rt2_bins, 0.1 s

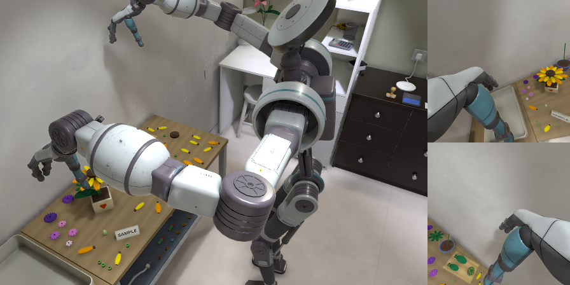R 806 -133 631, 0 0 -100, 100 0 0, 119, tips 21 -14 152, 30 130 154, 6 130 155. L 612 615 543, 0 1 -100, -100 0 0, 119, tips 21 14 152, 30 -130 154, 6 -130 154. Base. Camera -27 1146 1271, 24 -73 -64, -95 -31 0

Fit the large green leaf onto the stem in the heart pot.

0 128 128 128 128 128 128 0 128 128 128 128 128 128 128 128 128 126 127 118 128 128 126 0 128 128 128 128 128 128 128 128 128 128 128 128
